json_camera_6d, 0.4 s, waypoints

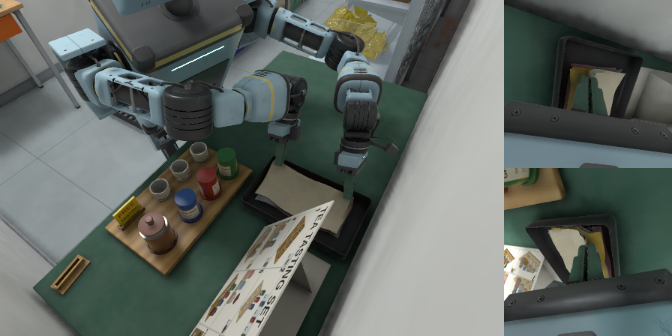R 82 -20 868, -9 91 41, 53 -31 79, 2. L 256 68 787, -1 93 36, -53 30 -79, 2. Base. Camera 729, -4 -62 -78
{"right": {"position": [0.082, -0.020, 0.868], "rotation": [-0.846, -0.287, 0.450, 0.526, -0.307, 0.793], "gripper": 0.002}, "left": {"position": [0.256, 0.068, 0.787], "rotation": [0.849, 0.198, -0.490, -0.529, 0.301, -0.794], "gripper": 0.002}, "base": [0.000, 0.000, 0.000]}

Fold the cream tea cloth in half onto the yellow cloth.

{"right": {"position": [0.083, -0.020, 0.871], "rotation": [-0.846, -0.286, 0.450, 0.526, -0.307, 0.793], "gripper": 0.000}, "left": {"position": [0.258, 0.067, 0.789], "rotation": [0.848, 0.199, -0.491, -0.529, 0.301, -0.793], "gripper": 0.000}, "base": [0.000, 0.000, 0.001]}
